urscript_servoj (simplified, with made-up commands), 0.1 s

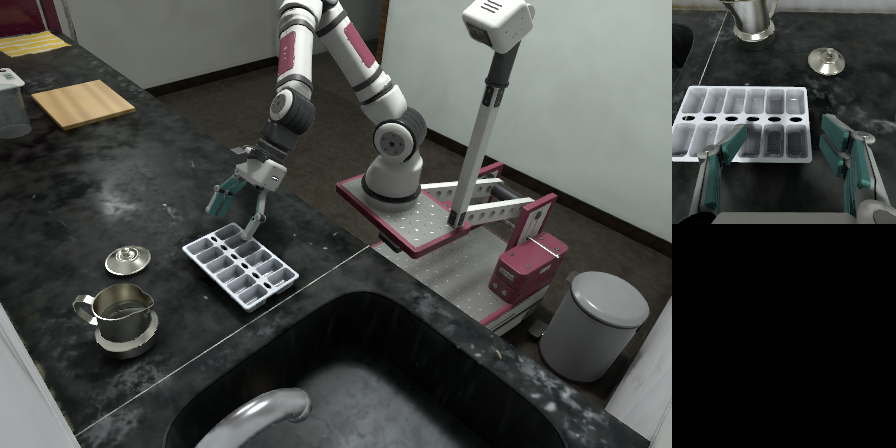R joints 61 40 91 128 -91 41 -105, 862 81 68, 63 12 -76, 18 -98 0, 90. Torso joints 235. Camera 1136 762 659, -48 -61 -63, -82 57 7
servoj([1.0564, 0.6909, 1.5825, 2.2352, -1.5930, 0.7148, -1.8285])
rq_move(64)
set_torso([0.235])

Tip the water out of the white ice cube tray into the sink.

servoj([1.0337, 0.7009, 1.5452, 2.2464, -1.6436, 0.7069, -1.7883])
